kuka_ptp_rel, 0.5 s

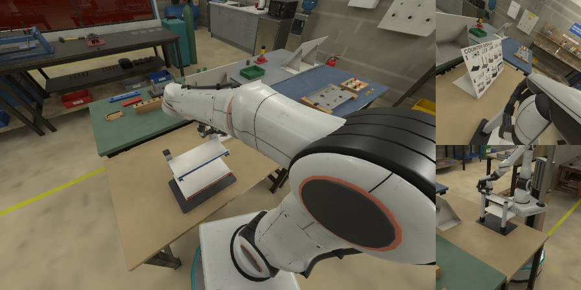R joints -27 -7 120 -65 82 89, 510 66 261, 12 3 -99, 38 -92 2, 8, tips 25 46 154, 26 86 153, 9 64 90, -14 60 80, -31 60 72. Torso joints 493. Base. Head -11 49. Camera 16 141 756, 64 -13 -76, -20 -98 0

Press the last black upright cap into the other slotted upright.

PTP_REL {A1 -0.15, A2 -0.39, A3 -0.27, A4 -0.45, A5 0.54, A6 -0.05}
GRIP(0.0)
SET_middle({middle_x 0.0, middle_y -0.1, middle_z -1.0})
